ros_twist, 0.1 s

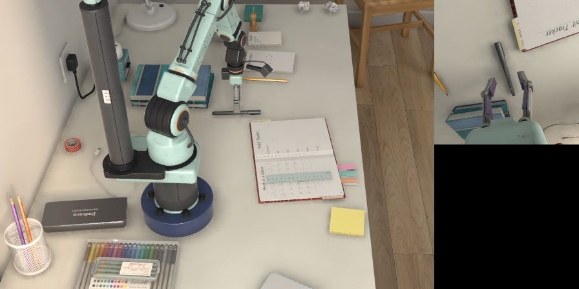R 377 -114 43, 0 0 -100, -100 -5 0, 44. Camera -1099 -250 1161, 75 10 -65, 9 -99 -5

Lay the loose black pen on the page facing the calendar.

twist: {linear: {x: 0.002, y: 0.002, z: -0.065}, angular: {x: 0.00, y: 0.00, z: 0.00}}
gripper: {position: 0.036}
